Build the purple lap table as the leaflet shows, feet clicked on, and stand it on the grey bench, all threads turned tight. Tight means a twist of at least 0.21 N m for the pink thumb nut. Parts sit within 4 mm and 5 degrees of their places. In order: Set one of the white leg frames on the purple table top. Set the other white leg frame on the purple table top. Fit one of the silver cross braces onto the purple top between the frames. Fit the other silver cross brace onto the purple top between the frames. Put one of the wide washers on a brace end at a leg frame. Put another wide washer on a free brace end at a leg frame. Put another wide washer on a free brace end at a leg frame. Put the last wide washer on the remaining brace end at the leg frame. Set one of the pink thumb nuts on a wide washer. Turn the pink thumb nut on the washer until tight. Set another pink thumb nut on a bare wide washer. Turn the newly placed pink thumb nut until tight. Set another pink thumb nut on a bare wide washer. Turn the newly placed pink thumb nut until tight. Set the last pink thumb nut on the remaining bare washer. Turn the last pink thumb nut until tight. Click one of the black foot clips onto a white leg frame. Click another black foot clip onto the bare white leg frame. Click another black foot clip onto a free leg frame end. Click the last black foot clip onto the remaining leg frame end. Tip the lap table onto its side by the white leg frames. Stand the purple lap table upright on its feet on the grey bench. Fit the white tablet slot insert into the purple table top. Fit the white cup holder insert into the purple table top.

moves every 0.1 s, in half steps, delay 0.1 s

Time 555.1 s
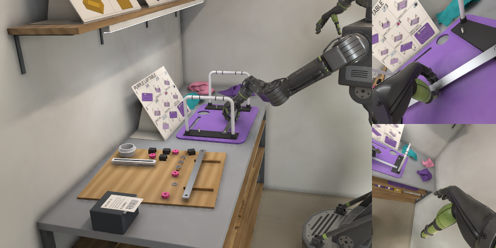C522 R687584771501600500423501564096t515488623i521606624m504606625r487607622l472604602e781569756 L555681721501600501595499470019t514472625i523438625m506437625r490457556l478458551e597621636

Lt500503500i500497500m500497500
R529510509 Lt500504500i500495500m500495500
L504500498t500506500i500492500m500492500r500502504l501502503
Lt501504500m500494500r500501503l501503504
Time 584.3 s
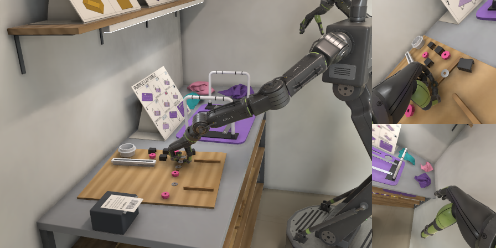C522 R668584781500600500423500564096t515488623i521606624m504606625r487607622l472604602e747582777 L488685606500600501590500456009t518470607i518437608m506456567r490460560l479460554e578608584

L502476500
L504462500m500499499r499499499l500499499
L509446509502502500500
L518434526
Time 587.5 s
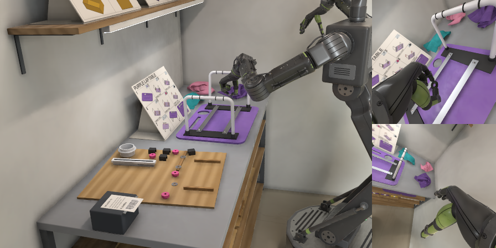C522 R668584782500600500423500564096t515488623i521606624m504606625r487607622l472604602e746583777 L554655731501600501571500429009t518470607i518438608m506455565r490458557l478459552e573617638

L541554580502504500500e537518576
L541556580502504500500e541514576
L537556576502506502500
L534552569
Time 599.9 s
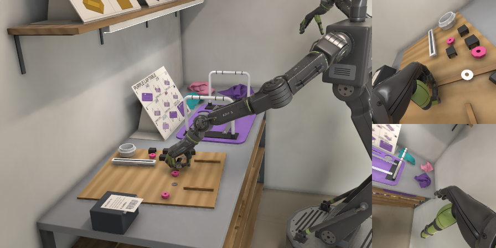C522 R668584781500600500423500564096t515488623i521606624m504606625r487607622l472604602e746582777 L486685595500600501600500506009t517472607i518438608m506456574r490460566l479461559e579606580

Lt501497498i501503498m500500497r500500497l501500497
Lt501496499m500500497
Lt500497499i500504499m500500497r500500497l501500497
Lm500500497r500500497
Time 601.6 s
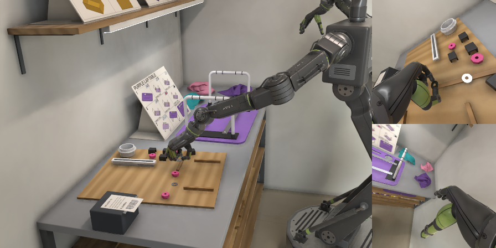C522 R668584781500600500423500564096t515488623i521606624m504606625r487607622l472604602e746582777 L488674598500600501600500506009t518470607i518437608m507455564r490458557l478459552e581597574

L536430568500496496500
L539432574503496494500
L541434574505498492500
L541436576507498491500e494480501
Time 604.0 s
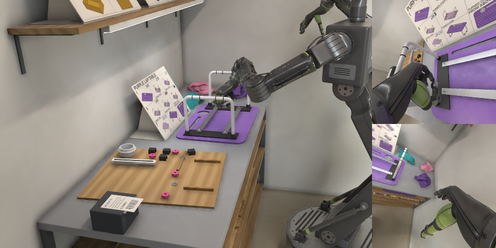C522 R668584782500600500423500564096t515488623i521606624m504606625r487607622l472604602e747582777 L542660686504599487598499520009t518470607i518437608m507455564r490458557l478459552e570615619

L499578464
L497554468
L496532474
L498516482
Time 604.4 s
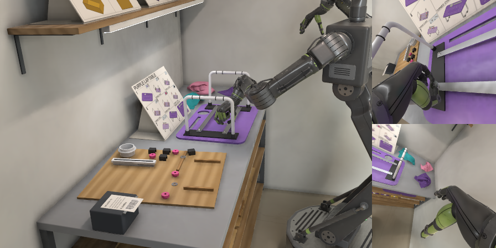C522 R668584782500600500423500564096t515488623i521606624m504606625r487607622l472604602e747582777 L542676679503599486598500520009t518470607i518437608m507455564r490458557l478459552e573619613

L499508490
L499502494
hold
L500498498
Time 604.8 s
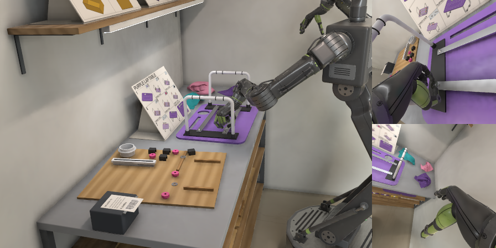C522 R668584782500600500423500564096t515488623i521606624m504606625r487607622l472604602e747582777 L541678677503599486598500520009t518470607i518437608m507455564r490458557l478459552e573619612

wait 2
L500502498
L498506498
L498508498
L500508498
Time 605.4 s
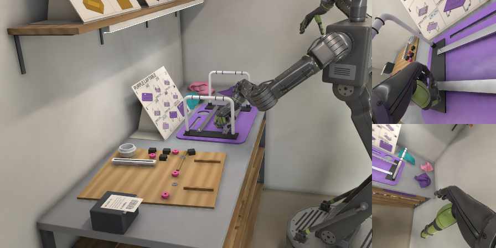C522 R668584782500600500423500564096t515488623i521606624m504606625r487607622l472604602e747582777 L541679677503599486598500520009t518470607i518437608m507455564r490458557l478459552e574620612

L500506498
L500504498
L500502500
hold
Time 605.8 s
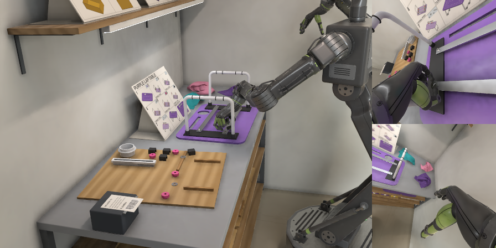C522 R668584782500600500423500564096t515488623i521606624m504606625r487607622l472604602e747582777 L541680677503599486598500520009t518470607i518437608m507455564r490458557l478459552e574620613

L502500500
L504500498
L502500496
L501500494
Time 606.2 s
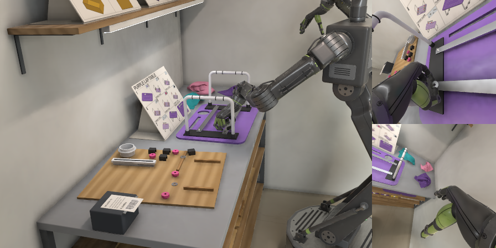C522 R668584782500600500423500564096t515488623i521606624m504606625r487607622l472604602e747582777 L541681677503599486598500520009t517470606i518437608m507455564r490458557l478459552e574620613

L498500496
L498498500
hold
L500500502
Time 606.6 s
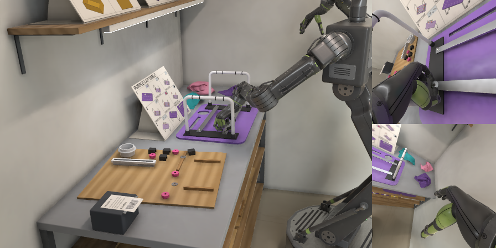C522 R668584782500600500423500564096t515488623i521606624m504606625r487607622l472604602e747582777 L541681677503599486598499520009t517470606i518437608m507455564r490458557l478459552e574620613

L502502500
L502502498
L502502498
L500502498
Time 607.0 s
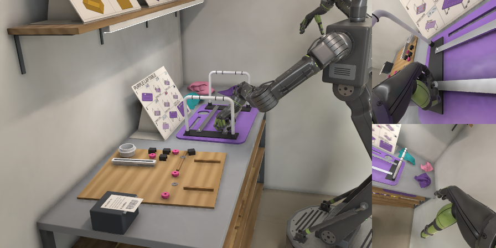C522 R668584782500600500423500564096t515488623i521606624m504606625r487607622l472604602e747582777 L541682677503599486598500520009t517470606i518437608m507455564r490458557l478459552e574621613

L500502498
hold
hold
hold
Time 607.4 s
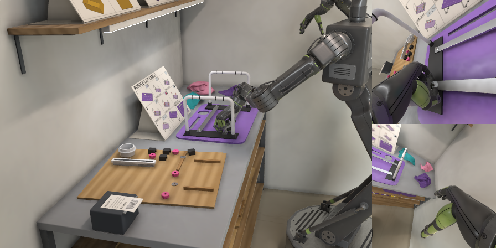C522 R668584782500600500423500564096t515488623i521606624m504606625r487607622l472604602e747582777 L541682677503599486598500520009t517470606i518437608m507455564r490458557l478459552e574621613

hold
hold
hold
L500498496
hold
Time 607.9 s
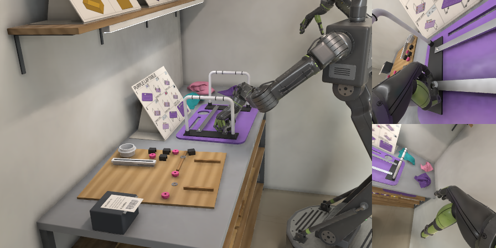C522 R668584782500600500423500564096t515488623i521606624m504606625r487607622l472604602e747582777 L541682677503599486598500520009t517470606i518437608m507455564r490458557l478459552e574621613

L500498498
hold
Lt499499499i500504498
Lt500499500i500501500
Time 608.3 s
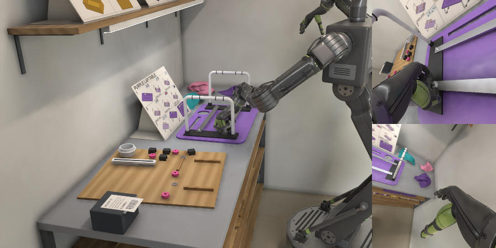C522 R668584782500600500423500564096t515488623i521606624m504606625r487607622l472604602e747582777 L541682677503599486598500520009t518470606i518437608m507455564r490458557l478459552e574621613

Lt500501500i500499500
Lt500503500i500497500
Lt500506501i500494500
Lt499505500i499493499m500501504r500501504l500501503
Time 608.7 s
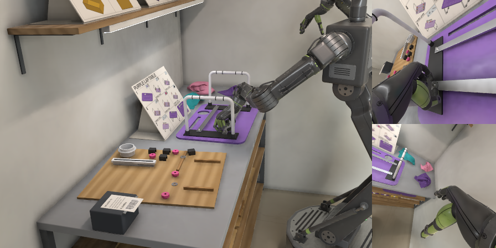C522 R668584782500600500423500564096t515488623i521606624m504606625r487607622l472604602e747582777 L541682677503599486598500520013t517473607i518434608m507455564r490458557l478459552e574621613

Lm500501507
Lm500501507
L500496498m500500506r500500502l501502503
L500480498r500500502l501502503e492488499
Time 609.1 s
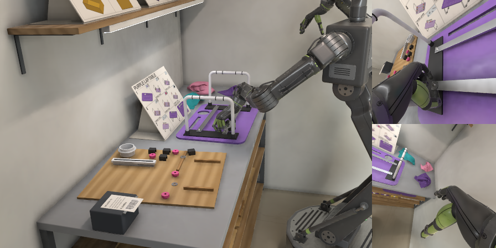C522 R668584782500600500423500564096t515488623i521606624m504606625r487607622l472604602e747582777 L541682677503599486598500520018t517476606i517430607m507456572r490459561l478460555e574621613

L500462500r500500502l501501503
L499448506r500500502
L499438514r500500502
L499422528r500500502l500500501
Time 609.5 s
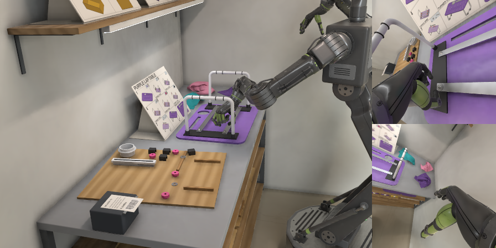C522 R668584782500600500423500564096t515488623i521606624m504606625r487607622l472604602e747582777 L541671679503599486598500520019t517476606i517429607m507456574r490459564l479462558e572617613

L496412538502500500500r500500502
L492404537508500501500l500499501e481468530
L487402531514500501500e480464518
L479400510520500502500e482464494
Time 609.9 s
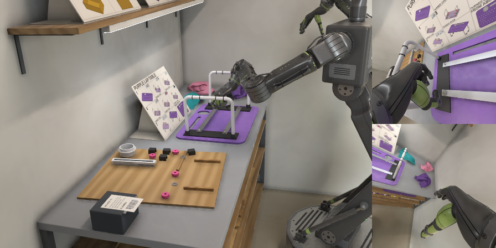C522 R668584782500600500423500564096t515488623i521606624m504606625r487607622l472604602e747582777 L539651688502600492598499520019t517476606i517429607m507456574r490459566l478461559e568611619

L471404485522498502500e487464469
L462412460526498502500
L455426442526498502500
L451448425522498500500
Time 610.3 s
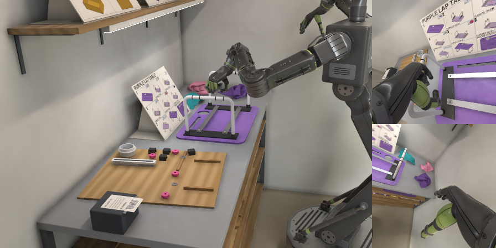C522 R668584782500600500423500564096t515488623i521606624m504606625r487607622l472604602e747582777 L531632681500599510598497521019t517476606i517429607m507456574r490459566l478461559e566603607

L448468415518496500500
L446492411512496501500
L446512411504496500500
L450530415496496500500
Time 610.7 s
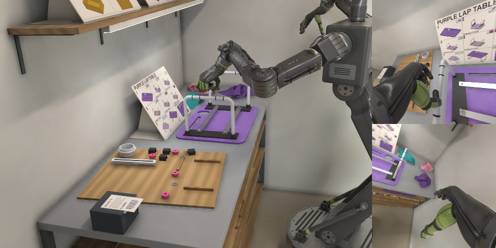C522 R668584781500600500423500564096t515488623i521606624m504606625r487607622l472604602e747582777 L518630662500598519597495523019t517476606i517429607m507456574r490459566l478461559e571598588

L453542419492496499500
L455552425490496499500
L457560428486494501500
L460564432486496501500
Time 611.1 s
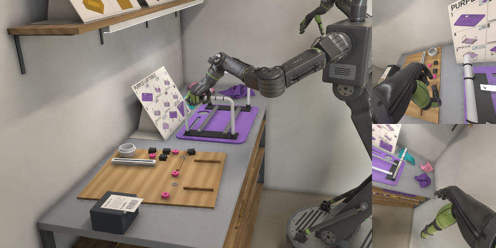C522 R668584782500600500423500564096t515488623i521606624m504606625r487607622l472604602e747582777 L508641645501599512596496527019t517476606i517429607m507456574r490459566l478461559e575596582

L460566434486496501500e505502492
L462568434486496501500
L462570436490496501500
L464572438494496501500
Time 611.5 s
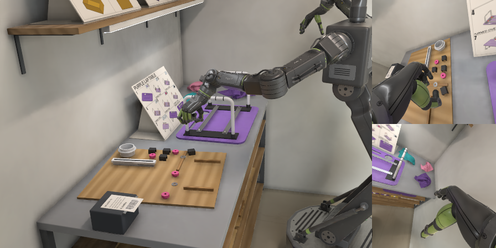C522 R668584782500600500423500564096t515488623i521606624m504606625r487607622l472604602e746583778 L499657631501600502595499530018t517476606i517429607m507456574r490459566l478461559e576598581

L465572441496498502500
L471570447498498502500
L476564456
L484548472500498502500
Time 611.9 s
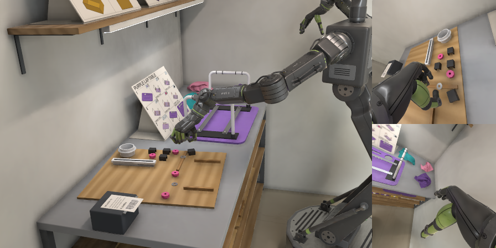C522 R668584781500600500423500564096t515488623i521606624m504606625r487607622l472604602e746583778 L492673619501600500595499531018t517476606i517429607m507456574r490459566l478461559e576603583

L495532487
L499518494
L500510498
hold
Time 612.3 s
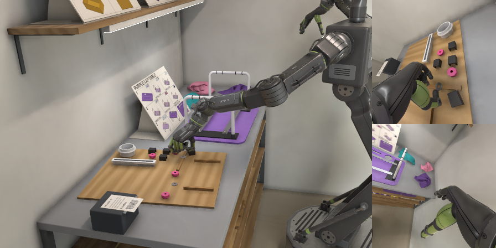C522 R668584781500600500423500564096t515488623i521606624m504606625r487607622l472604602e746583778 L491679617500600500595500532018t517476606i517429607m507456574r490459566l478461559e576606585

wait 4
L502496500
hold
L502496500
hold
hold
L502508500
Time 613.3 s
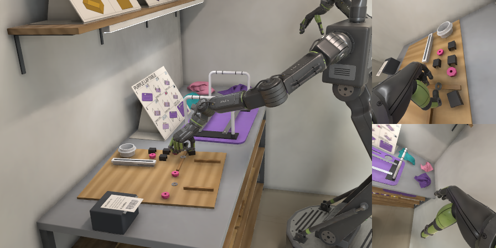C522 R668584781500600500423500564096t515488623i521606624m504606625r487607622l472604602e746583778 L491679617500600500595500532018t517476606i517429607m507456574r490459566l478461559e576606585

L502518500502500502500
L502520500
L502516498
L502512500
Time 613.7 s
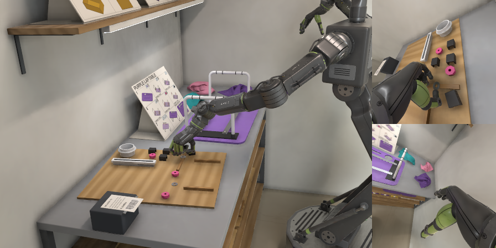C522 R668584781500600500423500564096t515488623i521606624m504606625r487607622l472604602e746583778 L491683617499600501595500532018t517476606i517429607m507456574r490459566l478461559e576608586

L502506500
L502502498
hold
hold
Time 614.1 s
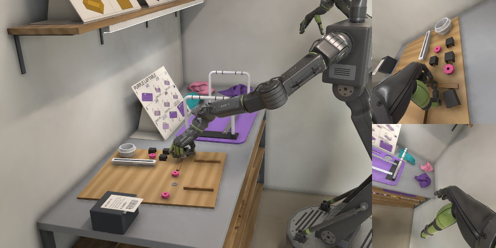C522 R668584781500600500423500564096t515488623i521606624m504606625r487607622l472604602e746583778 L491685617499600501595500532018t517476606i517429607m507456574r490459566l478461559e577609586

hold
Lt501495500i501505500
hold
hold
Li500505500
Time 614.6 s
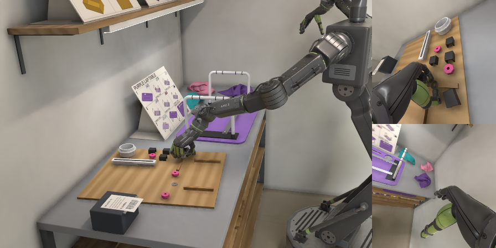C522 R668584781500600500423500564096t515488623i521606624m504606625r487607622l472604602e746583778 L491685617499600501595500532012t517472607i518434607m507456574r490459566l478461559e577609586

Lt500499500
Lt500499500i500505500
Lt500497500i501505500
Lt500500499i500501500
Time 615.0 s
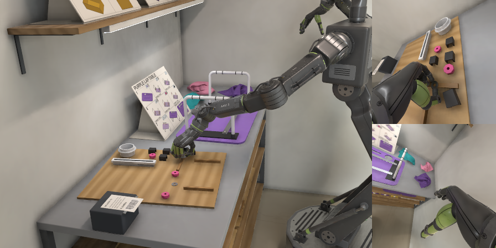C522 R668584781500600500423500564096t515488623i521606624m504606625r487607622l472604602e746583778 L491685617499600501595500532009t517471607i518438608m507456574r490459566l478461559e577609586

Lt500498498i500502498m500500499r500500499l501500499
Lt500497498i500503498m500500497r500500497l501500497
Lt501495499i501504498
Lt500496499i501505498m500500497r500500497
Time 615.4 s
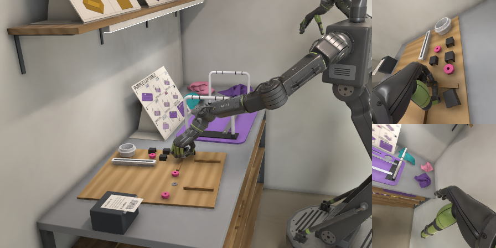C522 R668584781500600500423500564096t515488623i521606624m504606625r487607622l472604602e746583778 L491685617499600501595500532009t518470607i518437608m507456571r490459563l479461557e577609586

Lm500500497r500500497l500500498
Lm500500497l500500498
hold
Lm500500497r500499497l501499498
hold
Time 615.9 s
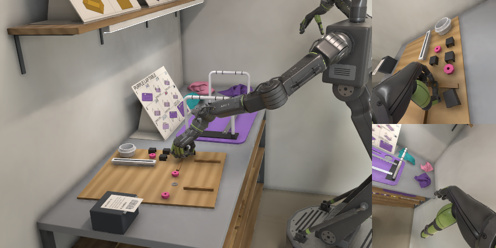C522 R668584781500600500423500564096t515488623i521606624m504606625r487607622l472604602e746583778 L491685617499600501595500532009t518470607i518438608m507456568r490459561l479461555e577609586

hold
Lm500499498r500499498l500499499
hold
hold
L502492500
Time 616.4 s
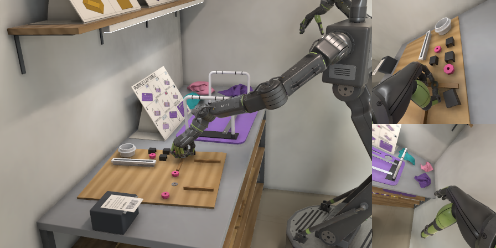C522 R668584781500600500423500564096t515488623i521606624m504606625r487607622l472604602e746583778 L491685617499600501595500532009t518470607i518438608m507455564r490458558l479459553e577609586

L502482500
L502468500
L504454504500498500500
L508438519502496500500
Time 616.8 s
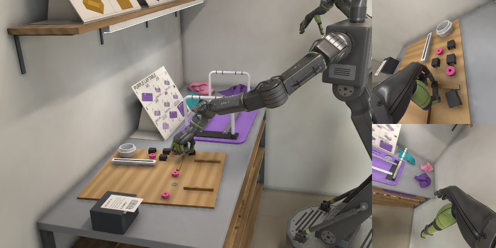C522 R668584781500600500423500564096t515488623i521606624m504606625r487607622l472604602e746583778 L491679618499600501595501533009t518470607i518438608m507455564r490458557l479459553e576606584

L513426535502494500500
L517420554506490501500e490476501
L520416564510488501500
L524418568512486499500
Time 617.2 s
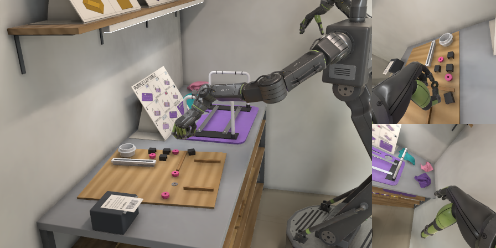C522 R668584781500600500423500564096t515488623i521606624m504606625r487607622l472604602e746582777 L494661629498600505592500539009t518470607i518438608m507455564r490458557l479459553e575601584

L525420573516486499500
L525422575520486502500
L525426573522486502500
L527430577524486500500
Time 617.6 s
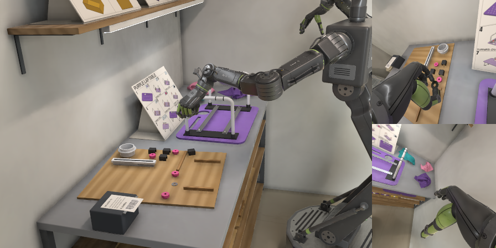C522 R668584782500600500423500564096t515488623i521606624m504606625r487607622l472604602e746582777 L499644645496598519587494549009t518470607i518438608m507455564r490458557l479459553e572600588

L527432581524486500500
L526438585520486500500e479502550
L528446589516484497500e476500564
L531458595510482497500
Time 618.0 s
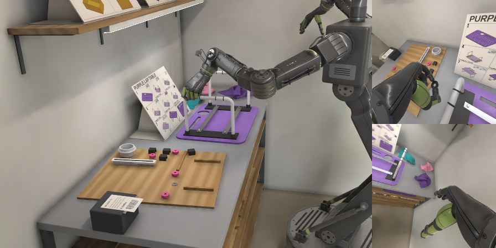C522 R668584782500600500423500564096t515488623i521606624m504606625r487607622l472604602e746583778 L505631665493594533581486557009t518470607i518438608m507455564r490458557l479459553e568601599

L531474599504482498500
L531498601496482498500
L531522599488480497500
L526550585482480496500
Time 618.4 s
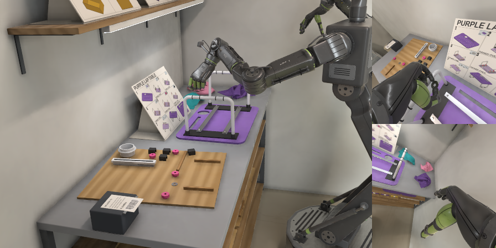C522 R668584782500600500423500564096t515488623i521606624m504606625r487607622l472604602e746583778 L511630687490595530571486569009t518470607i518438608m507455564r490458557l479459553e565603623

L520576566478482498500
L511594537478484500500
L503604514482484500500e523522558
L499606494488486501500
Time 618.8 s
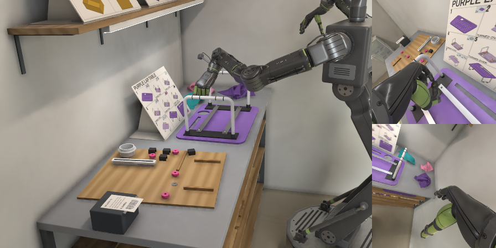C522 R668584782500600500423500564096t515488623i521606624m504606625r487607622l472604602e746583777 L514650697489599512561497579009t518470607i518438608m507455564r490458557l479459553e569608642

L494602481494490501500
L491596471498492502500
L491584467500494502500
L491560469500496502500
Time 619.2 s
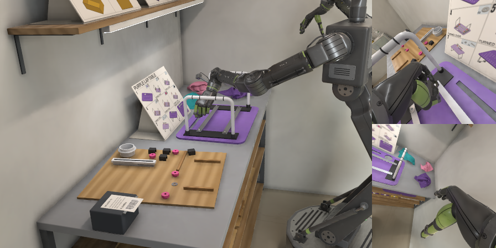C522 R668584782500600500423500564096t515488623i521606624m504606625r487607622l472604602e746583778 L512672692487599508556500583009t518470607i518438608m507455564r490458557l479459553e573615644

L492536475
L496518482
L497510486
hold
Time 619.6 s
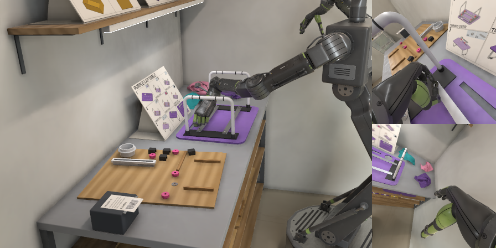C522 R668584782500600500423500564096t515488623i521606624m504606625r487607622l472604602e746583778 L511678688487599508555500583009t518470607i518438608m507455564r490458557l479459553e574617642

hold
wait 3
L500496496
hold
L500498496
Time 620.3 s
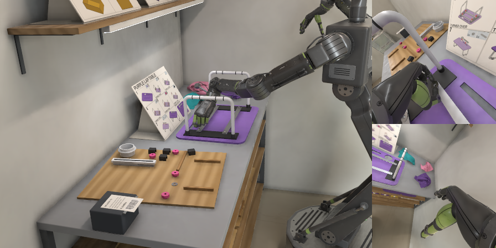C522 R668584782500600500423500564096t515488623i521606624m504606625r487607622l472604602e746583778 L511678688487599508555501584009t518470607i518438608m507455564r490458557l479459552e574617642

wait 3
L500504498
L500508496
L502508496
L500508496
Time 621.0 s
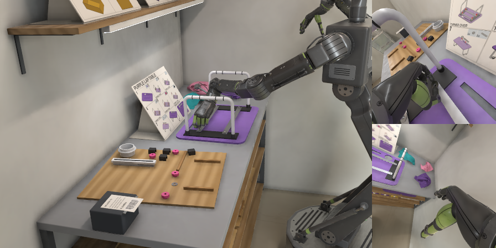C522 R668584782500600500423500564096t515488623i521606624m504606625r487607622l472604602e746583778 L511679688487599508555501584009t518470607i518438608m507455564r490458557l479459553e574618642

L500506498
L500504498
hold
L500500498
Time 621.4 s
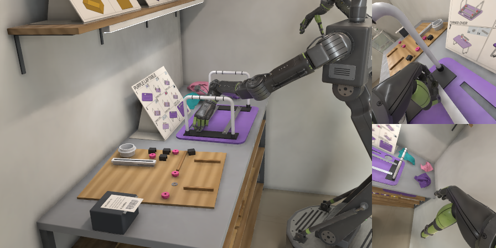C522 R668584782500600500423500564096t515488623i521606624m504606625r487607622l472604602e746583778 L511681688487599508555501584009t518470607i518438608m507455564r490458557l479459553e574618643

L502502498
hold
hold
L502498496
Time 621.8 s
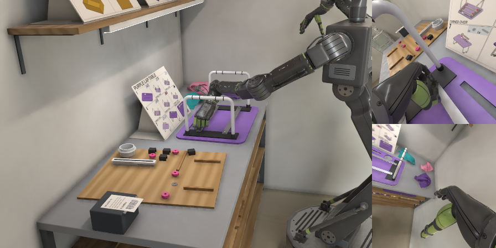C522 R668584782500600500423500564096t515488623i521606624m504606625r487607622l472604602e746583778 L511681688487599508555501584009t518470607i518438608m507455564r490458557l479459553e575618643

L501500494
L498500496
hold
L500498500
